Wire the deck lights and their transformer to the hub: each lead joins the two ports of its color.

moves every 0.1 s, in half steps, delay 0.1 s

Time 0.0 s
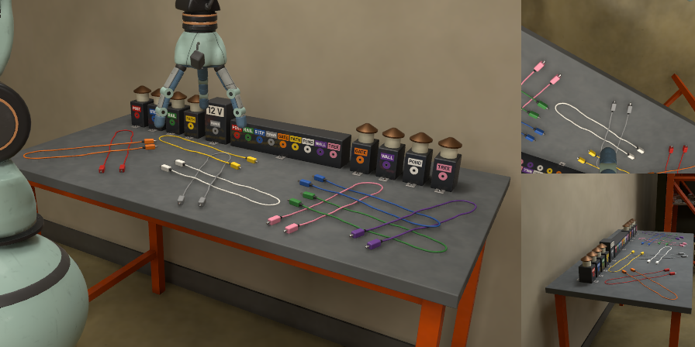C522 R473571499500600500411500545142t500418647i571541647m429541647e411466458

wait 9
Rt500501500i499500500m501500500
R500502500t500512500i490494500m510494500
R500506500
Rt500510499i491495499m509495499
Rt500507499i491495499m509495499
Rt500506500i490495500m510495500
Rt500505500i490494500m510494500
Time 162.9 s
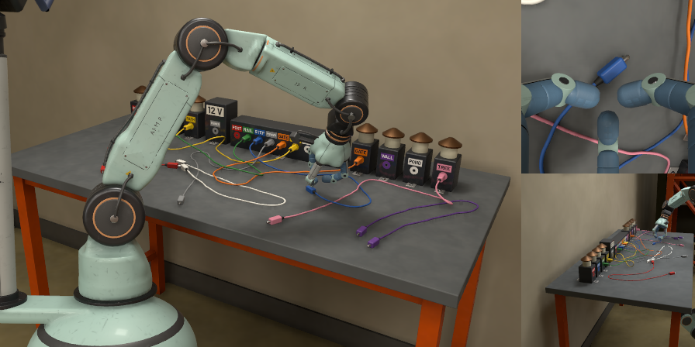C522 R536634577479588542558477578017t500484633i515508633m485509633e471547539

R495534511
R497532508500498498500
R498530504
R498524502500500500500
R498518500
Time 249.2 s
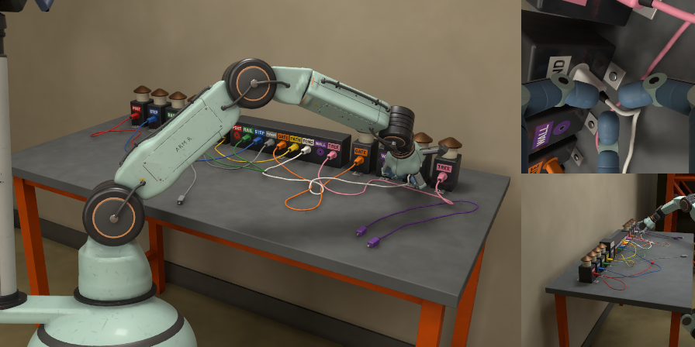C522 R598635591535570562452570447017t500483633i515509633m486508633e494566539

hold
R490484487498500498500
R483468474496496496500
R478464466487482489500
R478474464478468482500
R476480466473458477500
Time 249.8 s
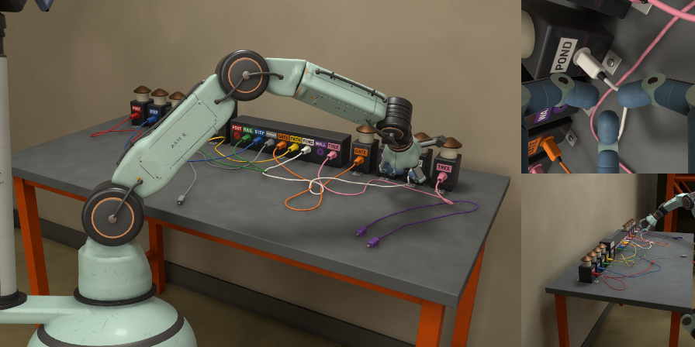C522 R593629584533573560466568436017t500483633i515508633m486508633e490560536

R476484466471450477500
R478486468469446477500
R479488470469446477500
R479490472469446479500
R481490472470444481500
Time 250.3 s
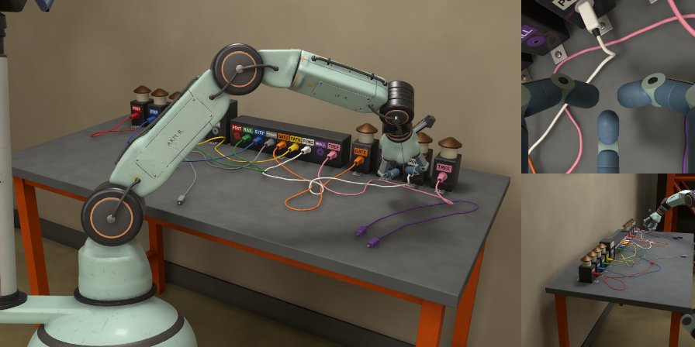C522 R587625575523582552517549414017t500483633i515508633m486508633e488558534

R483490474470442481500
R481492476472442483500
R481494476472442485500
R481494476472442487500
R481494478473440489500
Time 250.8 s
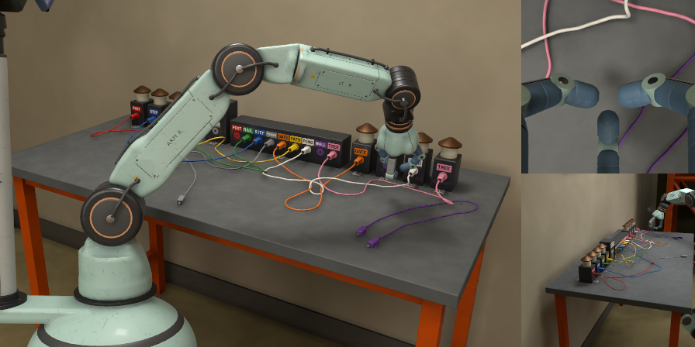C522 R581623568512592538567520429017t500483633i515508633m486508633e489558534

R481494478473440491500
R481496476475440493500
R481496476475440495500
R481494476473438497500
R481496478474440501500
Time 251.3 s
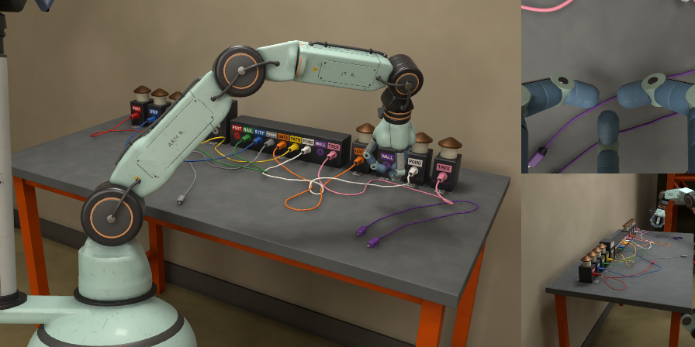C522 R576622561503598519597502475017t500483633i514508633m486508633e490559535

R481496478476440503500
R481496476476438505500
R479494474475438509500
R479496474475440513500
R477496472478442517500
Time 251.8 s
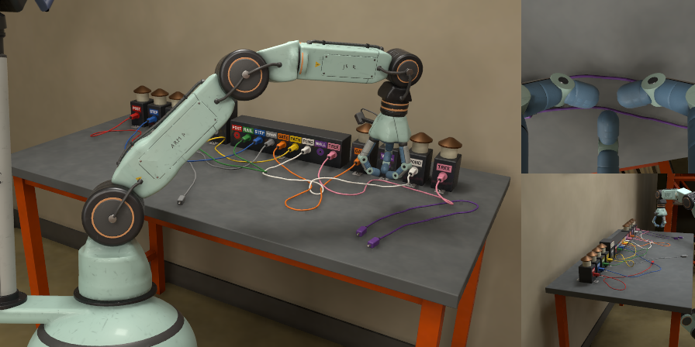C522 R571621553493600495595508530017t500483633i514508633m486508633e491562537

R475496471478442519500
R474496469478444523500
R472496467479446527500
R474496467481454528500
R474496467485462526500
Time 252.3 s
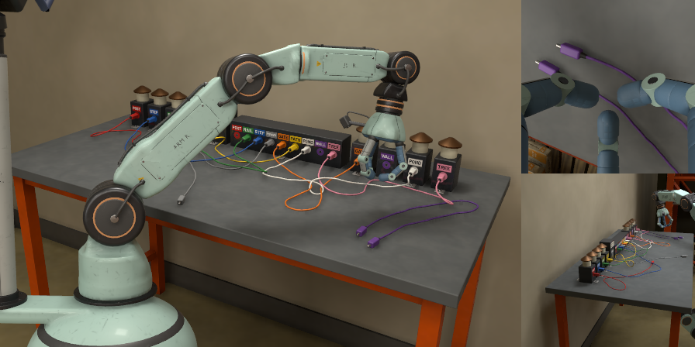C522 R563619544481593470564535568017t500483633i515508633m486508633e492564540

R474496469489472523500
R477496474492484517500
R488498485495494509500
hold
hold
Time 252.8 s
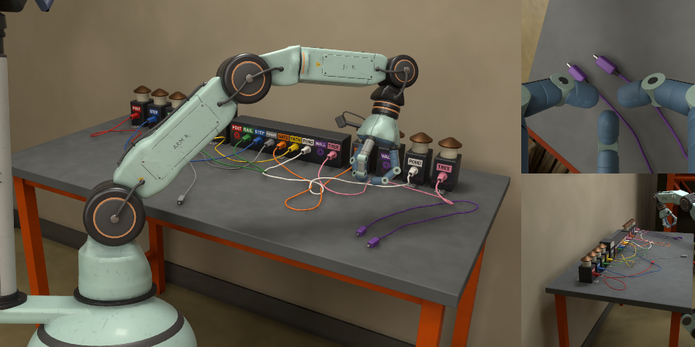C522 R559618538474588461549547573017t500483633i515508633m486508633e492564540

hold
R501518490
R502534482500498502500
R501548476
R501556476500498500500
R500558478
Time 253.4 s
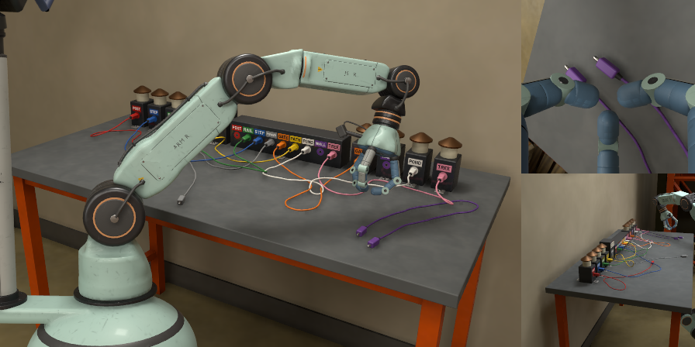C522 R559626534474588461548547574017t500483633i515508633m486508633e492564539

R498558482500498498500
R497552488
R497542494500498500500
R498534496
R498528496
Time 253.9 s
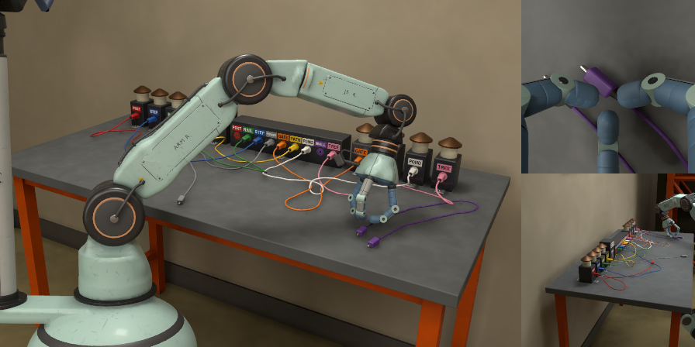C522 R559640531475588460547547575017t500483633i515508633m486508633e493565540

R498522498
R500516500
Rt500503501i495497500m505497500
Rt500503502
Rm505497500
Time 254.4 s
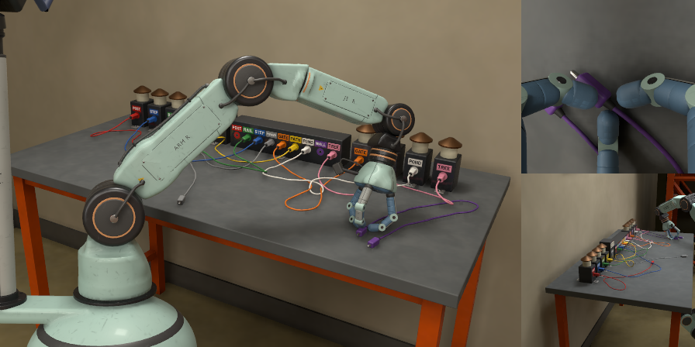C522 R558643530475588460547547574014t500483631i512507633m488507633e493565540

Ri495497500m500500499
Ri495497500
Rt500498502i495497500
Rt500499501i498499498m503499499
Rt500502499i495497495m506497496
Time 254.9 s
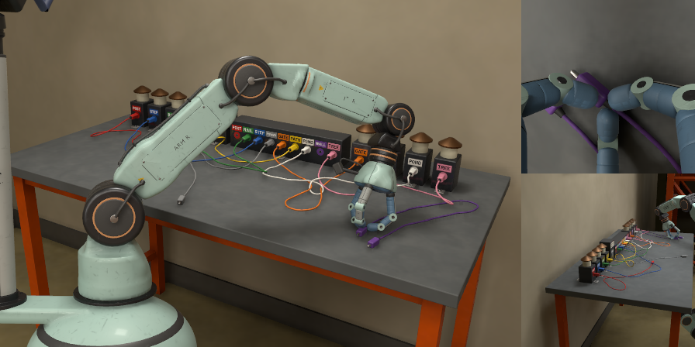C522 R558643530475588460547547574011t500482631i508504634m488507633e493565540

R500512498t500506498i491496492m509495494
Ri490495492m509495493
R500506500
R500498498m509496495
R500490498
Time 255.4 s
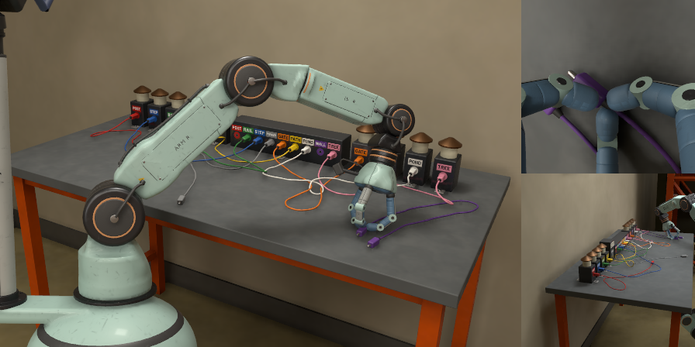C522 R558643530475588460547547574007t500485628i507503632m490505631e493565540

R500482498
R500476500t500503500i490496493m509496494
R500472500t500503500m509497494
R500468500i489497493m509497494
R500466500t500502500m510497494
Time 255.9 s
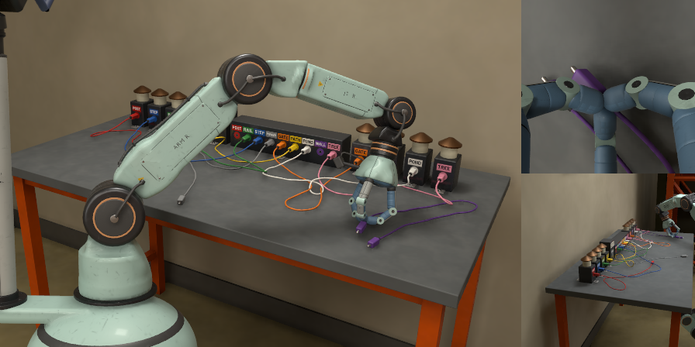C522 R558638530475588460547547575003t500488629i507501632m491503631e492563539

R500474500
hold
Rt500503499i489497493m510497494
hold
Rm511497494
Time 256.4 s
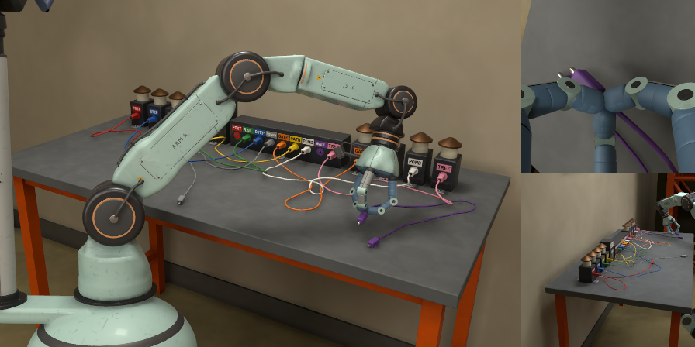C522 R558633530475588460547547575002t500489630i506501632m491502632e491563539

R502494504502504496500t500507496i484494487m516494488
R503484510505512489500t500512492i478490479m522491481
R504476518508520481500i477490479m522491480
R507476527511528477500t500512492i477490478m522490480
R510478535513534474500i476489477
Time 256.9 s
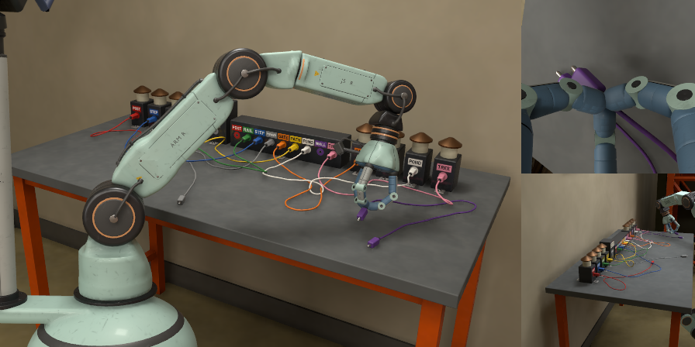C522 R559630533480592467559539571001t500490630i507501633m492502633e488559538

R510484537515540474500t500513491m523490479
R510486539517544476500
R510490537520548478500m523490478
R510492535520548482500i475489476
R510494533520548484500
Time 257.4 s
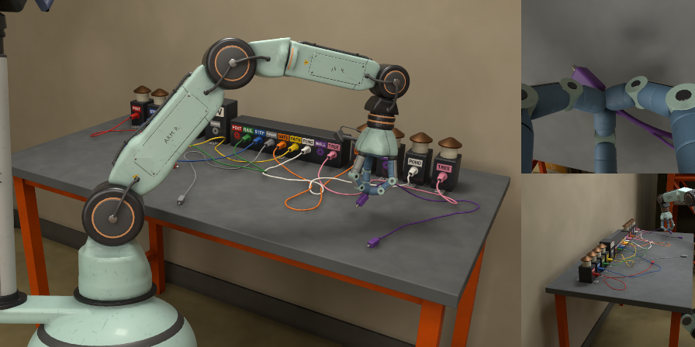C522 R562626544491599487589513544001t500490631i507501634m492501633e483555537

R510496533521550486500
R508498531521552490500
R508498531521552494500
R509498529521552494500t500514490
R509500529522552496500
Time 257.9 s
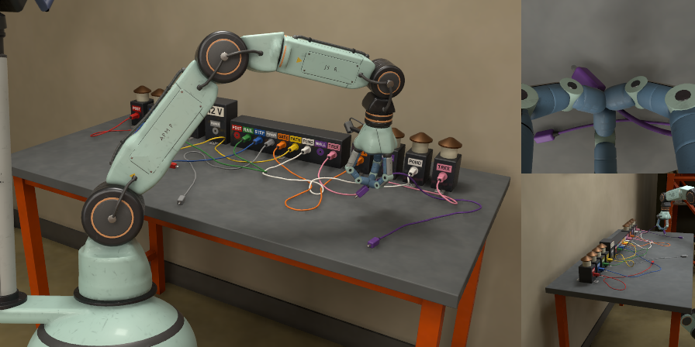C522 R565626553500600508600500498000t500490631i506501634m492501634e480552536

R507502529522552498500
R509502529522550500500m524489477
R507502527523550504500
R507502527523550505500
R507504529523552505500
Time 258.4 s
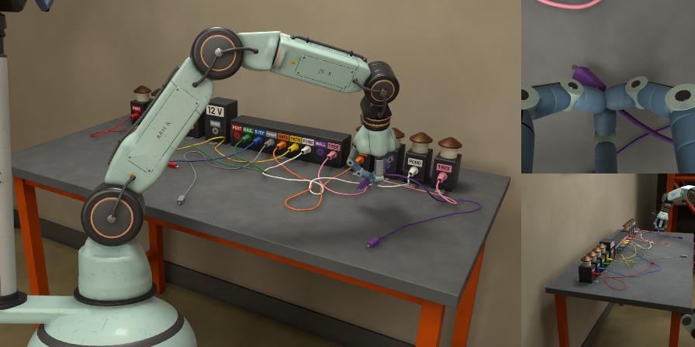C522 R567626562508596526588505452000t500490631i506501634m492502634e478550535

R509504529523552505500
R507506527523550507500i474488475
R507506527523550511500
R507506529524550513500
R509508529524548513500t500514489m524489476
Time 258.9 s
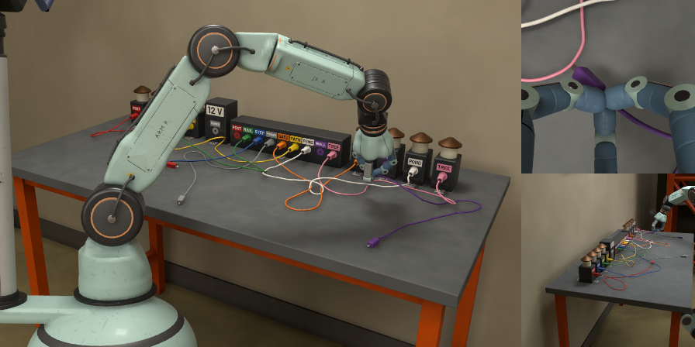C522 R569627570516590540554526420000t500490631i506501635m492501634e476550536

R509508529524548513500
R509510529524548515500
R510510531524550515500
R510512535524548517500
R510512535526546519500
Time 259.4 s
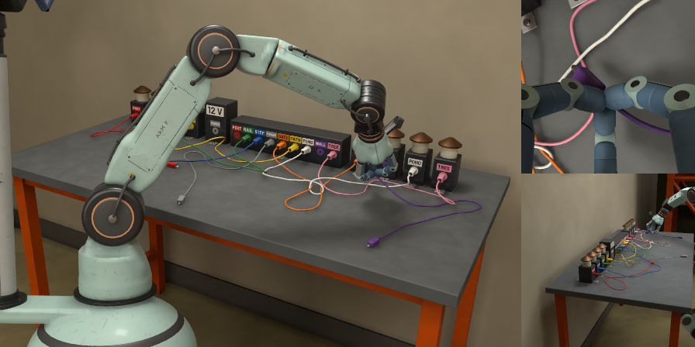C522 R572629579524583550509549413000t500490631i506501635m492501634e476550537

R512514535526546519500
R512516537524546519500
R512518539522542520500
R516518538522536518500
R516514538517526512500
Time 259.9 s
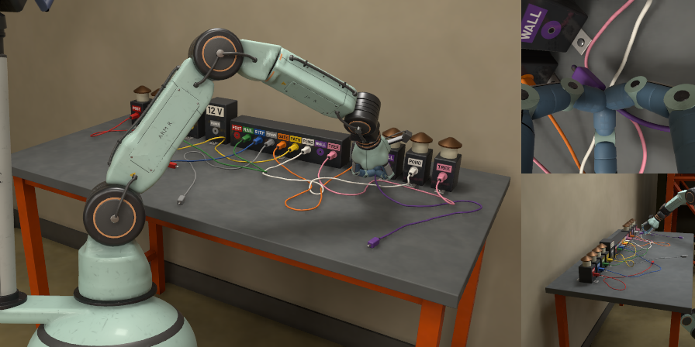C522 R576634589531577556465564432000t500490631i506501635m492501634e479553541

R516512534511514507500
R513508525506506503500
R505504511
hold
hold
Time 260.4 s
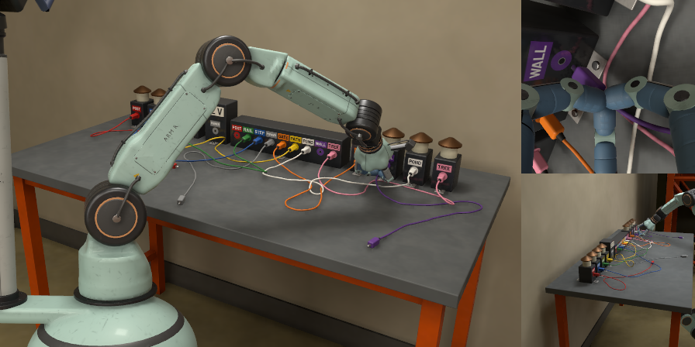C522 R579636596533574559455567441000t500490631i506501635m492501634e481556542

hold
hold
R502498504504502498500
R503496508508504495500
R505496509
R505498509504500498500
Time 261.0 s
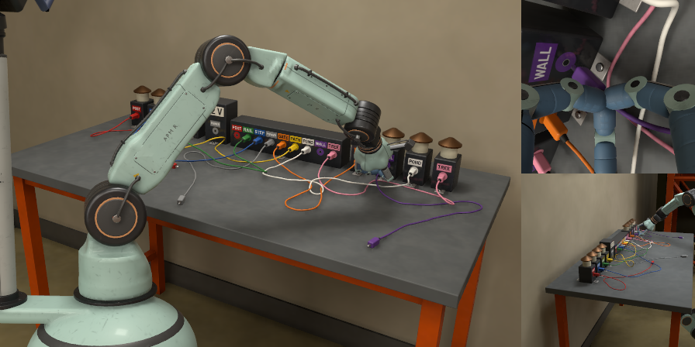C522 R579635597535571561456570444000t500490631i506501635m492501634e481555543

R505500509502500500500
R505500509
R507500511
R508500513
R508500515
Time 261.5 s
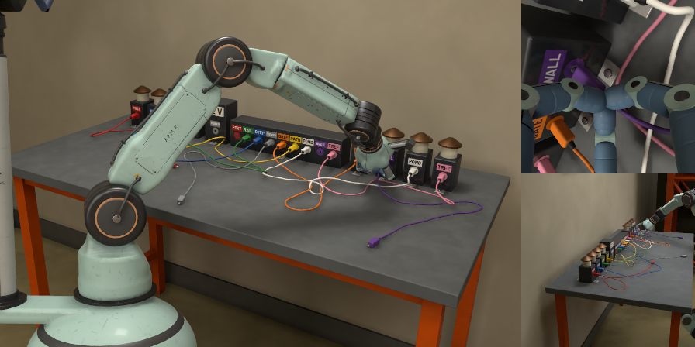C522 R581635599536571561456570444000t500490631i506501635m492502634e482557543

R508500515t500514489
R508502515
R508502517
Rm525488476
hold
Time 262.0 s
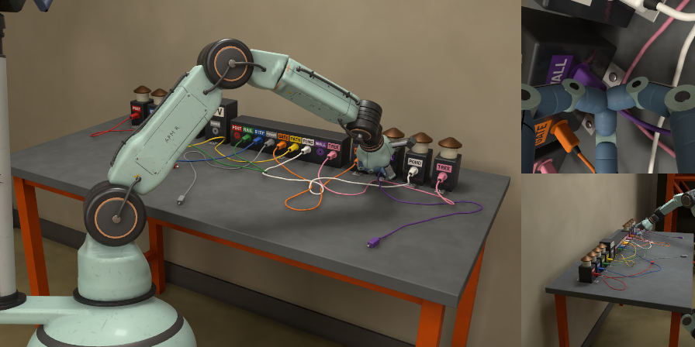C522 R581635600536571561456570444000t500492631i506502635m492503634e482557544

R503504508
R500504502
R498504500
R498504498t500514489i474487474
hold
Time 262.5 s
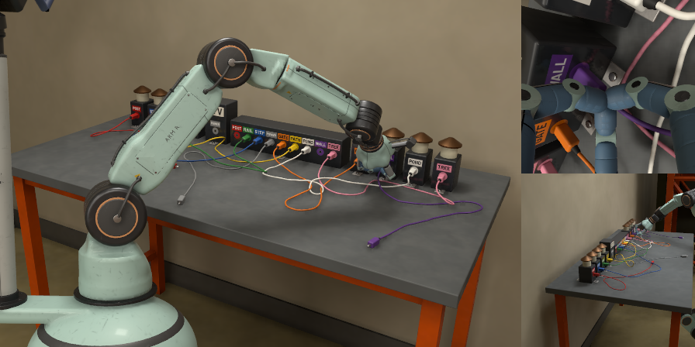C522 R581635600536571561456571445000t500491632i506501635m492502635e482557544

Rm525488475
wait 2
Rt500513490i476488477m523490478
Rt500505495i488495487m512496488
R500500500t500496499i503504495m499503495
Rt500493501i508507498m494506498
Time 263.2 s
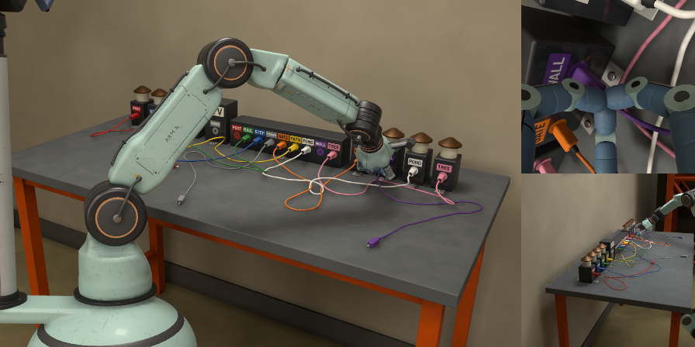C522 R581635600536571561456570444000t500491631i506501635m492502634e482557544

Ri509508499m493507499
Rm493506501
Ri503502500m497502500
Rm500500501
hold
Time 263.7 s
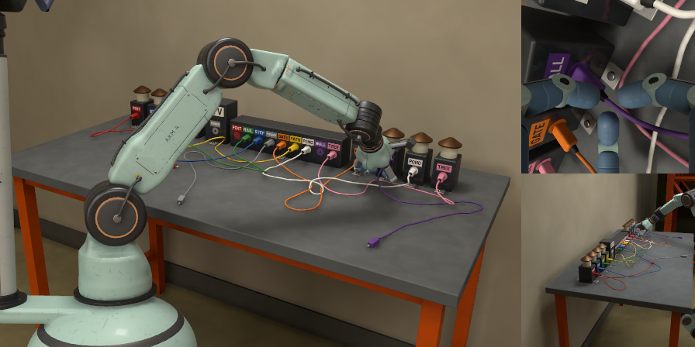C522 R581635600536571561456570444017t500484633i515509632m486508633e482557544

Ri499500500
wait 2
R492484485498500498500
R486468469495498494500
R483464460488484487500
R487472455482470482500
R489478453475458479500
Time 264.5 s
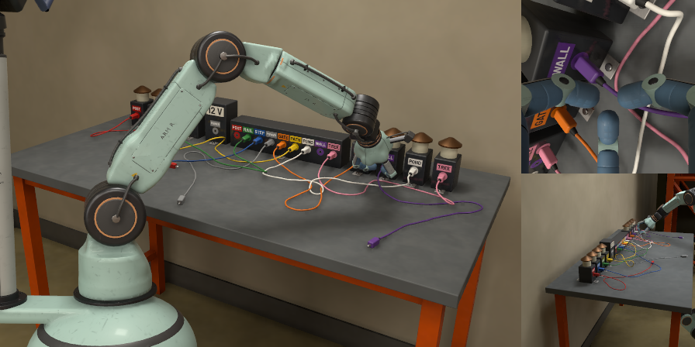C522 R578629593536572560465570437017t500484633i514509632m486508633e477552540

R489482453471452479500
R491484455471448477500
R491488457471448479500
R491490459472448481500
R492492461472446481500
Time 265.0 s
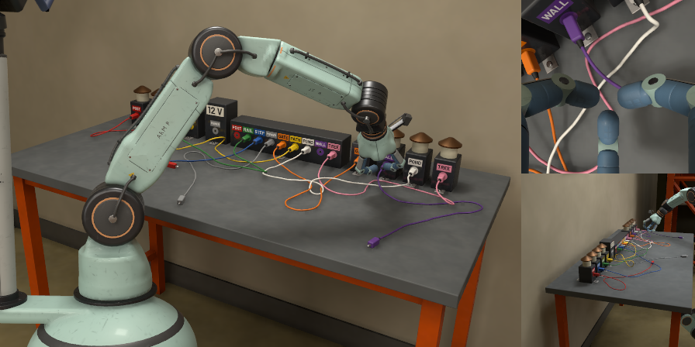C522 R575625580525580554513553416017t500484633i514509632m486508633e478551536

R494492460472444481500
R492492463472444483500
R492494467474444487500
R494494466474444487500
R494494464475442489500
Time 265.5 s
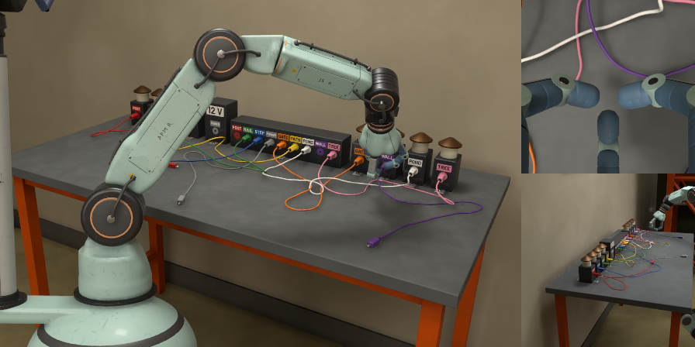C522 R573623570513589543563526427017t500484633i514509632m486508633e481552534

R492494467475440491500
R494496466473440493500
R494496466475442495500
R492494467475442497500
R492494467476442499500
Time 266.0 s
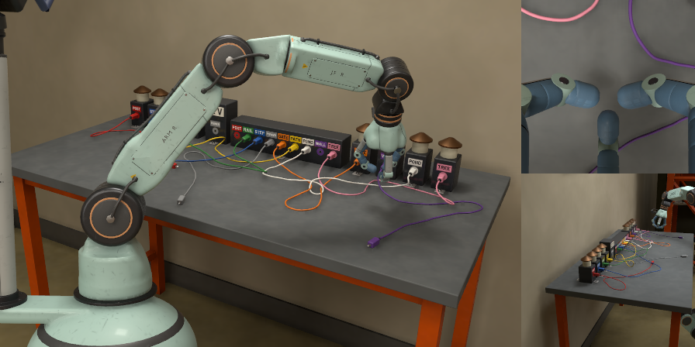C522 R571622560502597525595506468017t500484633i514509632m486508633e485555534

R494496466476440503500
R494496464476440505500
R492496463477440507500
R492496463477442511500
R491496459477444515500
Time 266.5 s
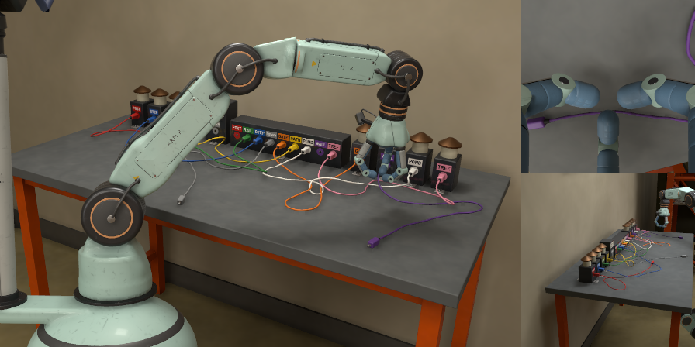C522 R568621550491600501597508522017t500484633i514509632m486508633e490560535

R491498457478444519500
R491496453478448523500
R490496451479452525500
R490496449481456526500
R488496451485466526500
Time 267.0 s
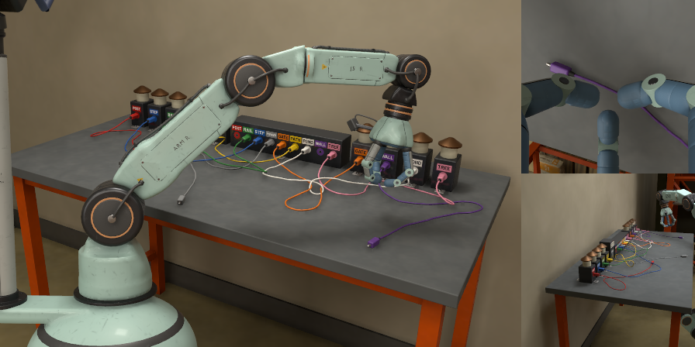C522 R566619536478594474572533561017t500484633i514509632m486508633e495566535

R491498455490478521500
R492496463494488515500
R495498476495494509500
hold
hold
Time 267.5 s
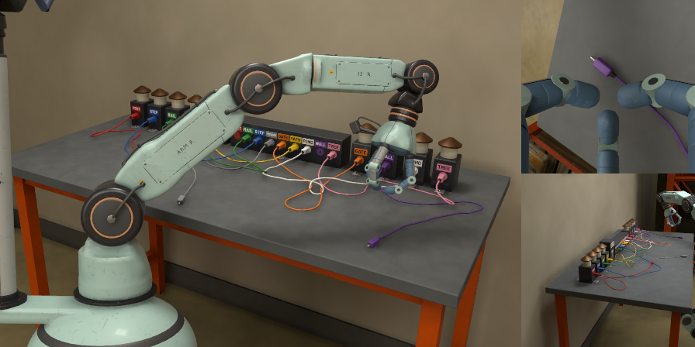C522 R564618526470588464556547568017t500484633i514509632m486508633e498568534

hold
R499516490
R500532480
R501546474500502500500
R501554472
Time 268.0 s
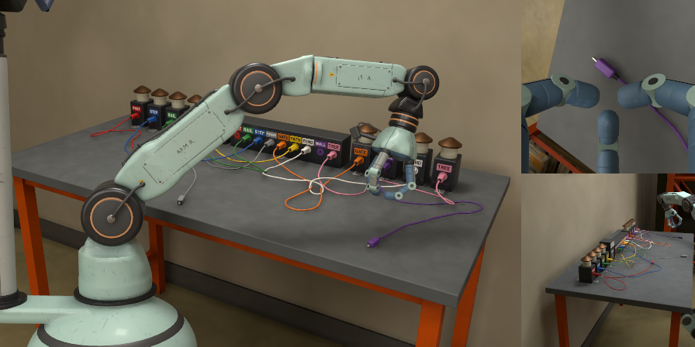C522 R564623523470588464556547568017t500484633i514509632m486508633e498567533

R499558476500502498500
R498558480
R498552486
R497544492
R498536496
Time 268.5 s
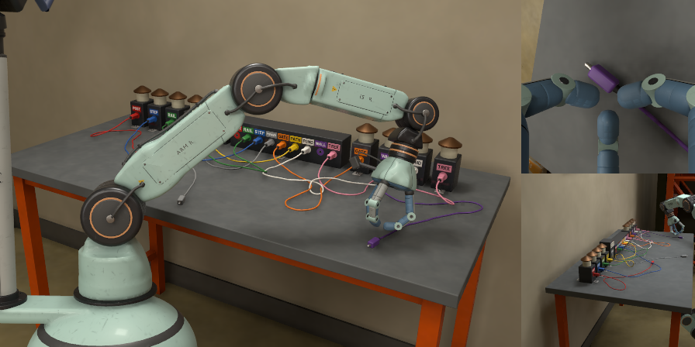C522 R564638518470588464557547567017t500484633i514509632m486508633e498568533

R498530498502500500500
R498522498
R500516500
Rt500503501i496497500m505497500
Rt500503502
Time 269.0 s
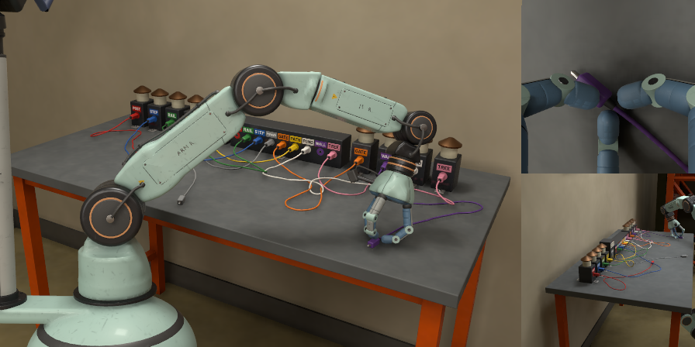C522 R563643517470588464557547567017t500483631i514509632m486508633e499568533

R500512500t500503502m505497500
Ri496498500m500500499
Ri496498500m500500499
Rt500498501i496498500
Ri496497500
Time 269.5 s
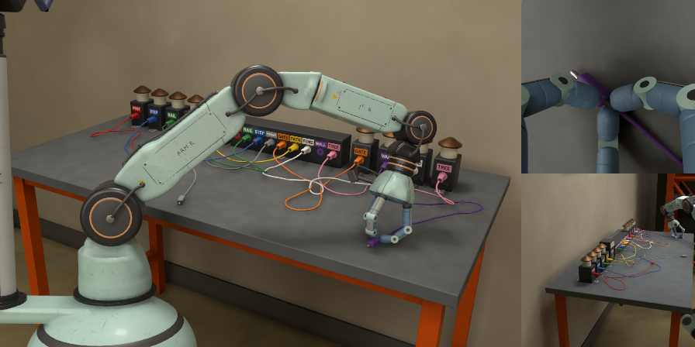C522 R563643517470588464557547567010t500483631i508505633m488507633e499568533

Rt500500501i499499499m502499498
Rt500503500i495498496m506497496
Rt500506499i492496493m509495494
R500506500t500507499i491495493m509495494
R500498500
R500490498
